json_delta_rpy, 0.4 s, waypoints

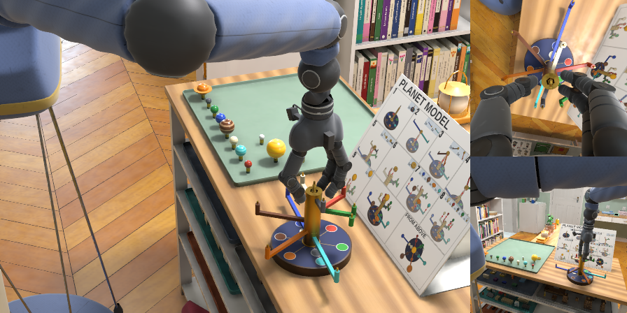R 655 -430 158, 1 2 -100, 94 33 2, 40, tips 0 -32 177, 15 31 178, -15 30 178. Base. Camera 273 -1669 1047, 15 83 -53, 98 -18 -1

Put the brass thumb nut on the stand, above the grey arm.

{"arm": {"position": {"x": 1.0, "y": 5.8, "z": 26.2}, "rotation": {"roll": 0.1, "pitch": 0.0, "yaw": 0.5}, "grip": 0.27, "thumb": {"thumb_x": 0.0, "thumb_y": -0.9, "thumb_z": 0.0}, "index": {"index_x": 0.0, "index_y": -0.1, "index_z": -0.1}, "middle": {"middle_x": 0.0, "middle_y": 0.4, "middle_z": -0.1}}}
